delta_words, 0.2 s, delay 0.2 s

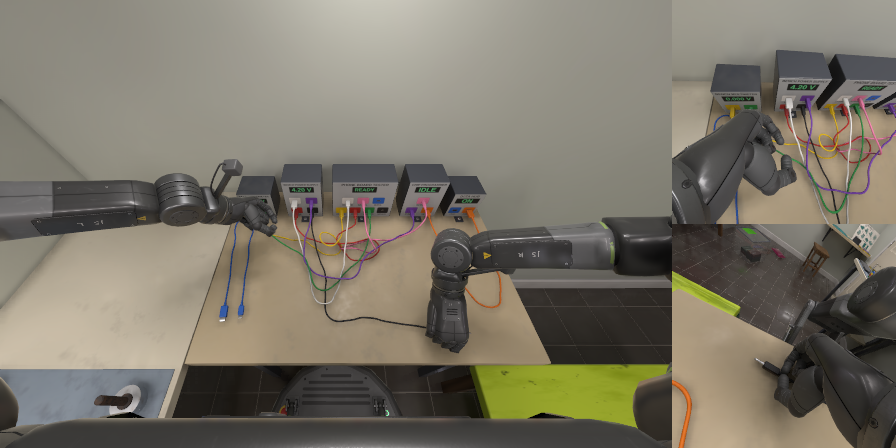R 252 585 144, 14 99 4, -9 5 -99, 0, tips 18 37 107, 19 54 108, 6 44 74, -10 40 66, -22 39 60. L -146 471 357, 66 74 -16, 16 -34 -92, 8, tips 18 -30 107, 18 -64 108, 7 -43 74, -10 -40 66, -21 -39 59. Base. Head 0 50. Camera 1384, 0 79 61, 100 0 0

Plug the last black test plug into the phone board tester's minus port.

R right 0 open 1t500502498i501495497m500500498r500501498l501501498 L right 0 tipaway 0t500501500i499499500m500500499r500500500l500500500
